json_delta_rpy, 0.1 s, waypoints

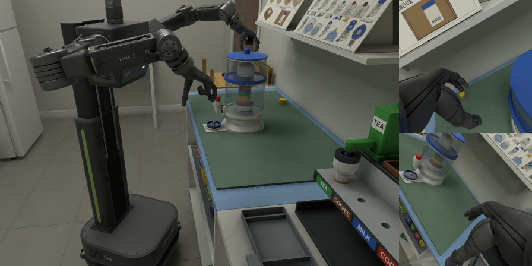R 501 -261 291, 0 1 -100, 67 74 0, 81, tips 13 -7 104, 20 86 105, 5 86 105, -9 34 55, -18 33 50. L 517 382 332, 14 -20 -97, -84 -54 -1, 56, tips 12 -5 105, 20 -74 106, 5 -74 105, -8 -34 55, -18 -33 50. Base. Camera 814 -1079 603, -32 84 -43, 94 35 -1

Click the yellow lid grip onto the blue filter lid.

{"right": {"position": {"x": 0.0, "y": -0.1, "z": 0.0}, "rotation": {"roll": -0.3, "pitch": 0.0, "yaw": 0.1}, "thumb": {"thumb_x": 0.1, "thumb_y": -0.2, "thumb_z": 0.4}, "index": {"index_x": -0.1, "index_y": -0.9, "index_z": 0.1}, "ring": {"ring_x": -0.1, "ring_y": 0.2, "ring_z": -0.3}, "little": {"little_x": 0.6, "little_y": 0.0, "little_z": -0.7}}, "left": {"position": {"x": -4.1, "y": 22.5, "z": -19.5}, "rotation": {"roll": -2.0, "pitch": -1.2, "yaw": 8.0}, "thumb": {"thumb_x": 0.1, "thumb_y": -0.5, "thumb_z": -0.1}, "index": {"index_x": 0.0, "index_y": -0.2, "index_z": 0.0}, "middle": {"middle_x": 0.0, "middle_y": -0.2, "middle_z": 0.0}, "ring": {"ring_x": 0.0, "ring_y": 0.0, "ring_z": -0.8}, "little": {"little_x": 0.2, "little_y": -0.1, "little_z": -0.4}}, "base": {"forward": -0.1, "left": 0.1, "turn_left": 0.0}}
